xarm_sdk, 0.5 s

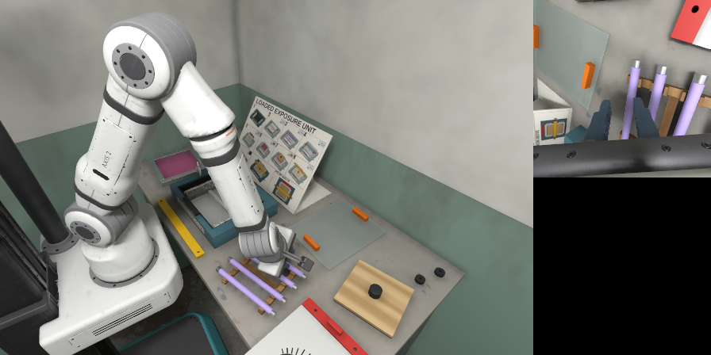R 426 -194 90, 49 22 -85, -72 -45 -53, 28. Base. Camera 131 -589 735, 40 68 -61, 86 -52 -1
arm.set_servo_cartesian([426.0, -194.1, 90.1, -147.9, -3.5, -60.1])
arm.set_gripper_position(219)
base.move(0.0, 0.0, 0.0)

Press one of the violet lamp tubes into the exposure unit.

arm.set_servo_cartesian([421.3, -230.5, 82.1, -151.1, -0.1, -71.2])
